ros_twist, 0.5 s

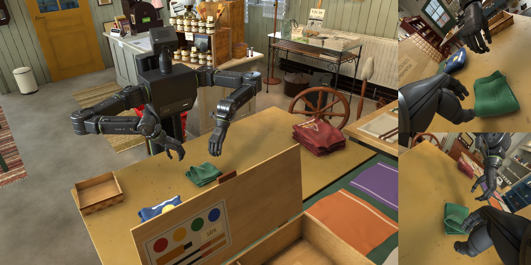R 453 -183 118, 0 0 -100, 51 86 0, 26, tips 13 20 104, 17 59 105, 3 59 105, -10 59 102, -23 61 92. L 531 -21 123, 1 0 -100, -45 89 -1, 27, tips 13 -20 104, 18 -59 105, 3 -59 105, -10 -60 102, -23 -61 92. Base. Camera 1469 -597 888, -76 40 -52, 51 86 -8

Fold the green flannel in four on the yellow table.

right_twist: {linear: {x: 0.001, y: 0.012, z: -0.006}, angular: {x: -0.01, y: -0.01, z: -0.36}}
right_gripper: {position: 0.027}
right_thumb: {thumb_x: 0.000, thumb_y: 0.000, thumb_z: 0.000}
right_index: {index_x: 0.000, index_y: 0.000, index_z: 0.000}
right_middle: {middle_x: 0.000, middle_y: 0.000, middle_z: 0.000}
right_ring: {ring_x: 0.000, ring_y: 0.000, ring_z: 0.000}
right_little: {little_x: 0.000, little_y: 0.000, little_z: 0.000}
left_twist: {linear: {x: -0.049, y: 0.041, z: -0.006}, angular: {x: 0.01, y: 0.01, z: 0.42}}
left_gripper: {position: 0.027}
left_thumb: {thumb_x: 0.000, thumb_y: 0.000, thumb_z: 0.000}
left_index: {index_x: 0.000, index_y: 0.000, index_z: 0.000}
left_middle: {middle_x: 0.000, middle_y: 0.000, middle_z: 0.000}
left_ring: {ring_x: 0.000, ring_y: 0.000, ring_z: 0.000}
left_little: {little_x: 0.000, little_y: 0.000, little_z: 0.000}
cmd_vel: {linear: {x: 0.000, y: 0.000}, angular: {z: 0.000}}
